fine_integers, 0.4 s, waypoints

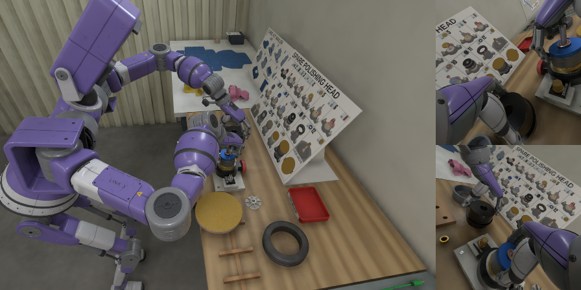R 538 -55 85, 2 1 -100, 93 37 2, 56, tips 15 7 124, 24 78 126, 6 78 126, -10 43 55. L 597 114 62, -1 0 -100, -86 50 0, 96, tips 16 12 123, 21 -105 124, 4 -106 126, -12 -107 122. Base. Camera 369 -699 703, 15 75 -65, 98 -17 3
53802,-5474,8545,17603,25890,284,5570,1531,741,12421,2391,7809,12565,604,7811,12592,-987,4310,5522,59745,11353,6169,15640,-27196,-42,9600,1554,1175,12314,2111,-10526,12438,417,-10643,12552,-1218,-10713,12182,0,0,0

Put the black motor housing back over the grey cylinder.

53813,-5564,11890,17603,25891,285,7429,1531,41,12421,2395,9005,12567,607,9048,12501,-987,4210,6022,59751,11371,6060,15643,-27205,-30,8191,1497,0,12416,2105,-10137,12534,417,-9396,12550,-1211,-9325,12195,-1,-1,0
